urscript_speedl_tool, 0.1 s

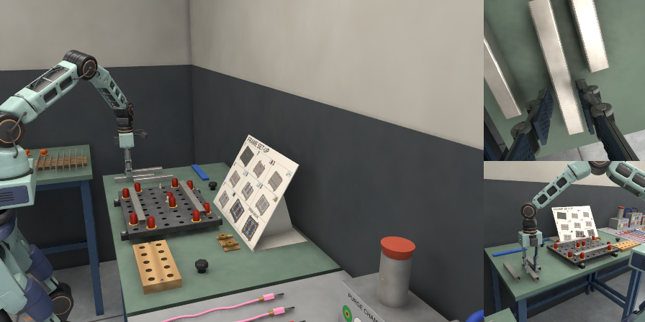R -512 607 1843, 0 100 0, 29 0 -96, 33. Base. Camera 1454, 0 29 96, 100 1 0

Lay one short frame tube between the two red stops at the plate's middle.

speedl(in_tool([0.004, 0.002, 0.041, 0.00, 0.00, 0.00]), a=5)
rq_move(195)
set_base([0.000, 0.000, 0.00])
